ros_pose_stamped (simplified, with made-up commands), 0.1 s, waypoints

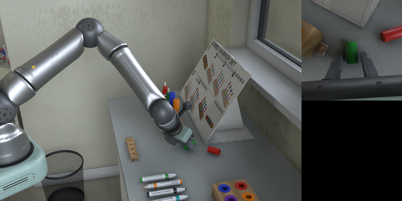R 576 -276 18, 56 4 -83, 8 -100 0, 36. Base. Camera -209 -1051 763, 56 69 -46, 77 -64 -2
pose: {position: {x: 0.5761, y: -0.2763, z: 0.0183}, orientation: {x: -0.955, y: -0.038, z: -0.293, w: 0.009}}
gripper: {position: 0.0357}
base: {forward: 0.0000, left: 0.0000, turn_left: 0.000}

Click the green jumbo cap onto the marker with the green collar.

pose: {position: {x: 0.5768, y: -0.2767, z: 0.0176}, orientation: {x: -0.955, y: -0.041, z: -0.294, w: 0.014}}
base: {forward: -0.0001, left: 0.0001, turn_left: 0.000}
